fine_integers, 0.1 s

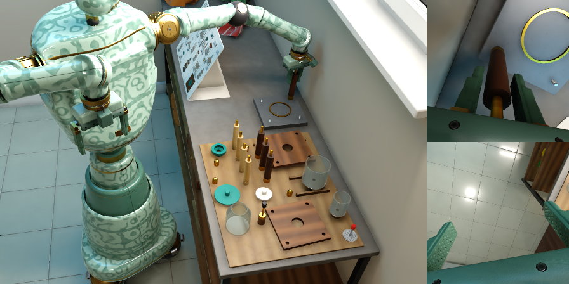R 430 -181 489, 1 0 -100, 0 100 0, 110. L 216 781 130, 0 0 -100, -21 -98 0, 34. Base. Camera 1249 -489 1314, -55 45 -70, 61 79 3
43003,-18053,48912,-11,31364,-56,11000,21639,78098,13022,-31227,3305,3,3430,0,0,0

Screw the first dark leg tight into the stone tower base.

43011,-18044,48911,-11,31367,-53,11000,21666,78170,13014,-31229,3088,16,3430,-5,6,-1
